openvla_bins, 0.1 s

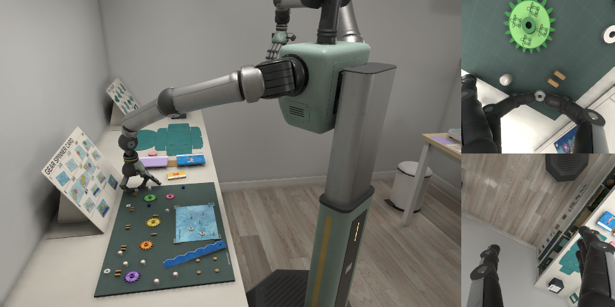R 261 -504 1687, -1 91 42, -72 28 -63, 126, tips 0 -75 145, 23 74 147, 0 74 147, -23 74 147. L -410 161 1374, 2 89 45, -78 29 -55, 12, tips 0 18 129, 23 -97 133, 0 -11 131, -23 -99 133. Base. Camera 744, 1 -91 -42

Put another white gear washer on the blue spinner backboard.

128 128 128 128 128 128 255 128 128 128 128 128 128 128 128 128 128 128 128 130 123 125 128 129 128 0 128 128 128 128 129 129 128 128 128 128 130 130 128 128 128
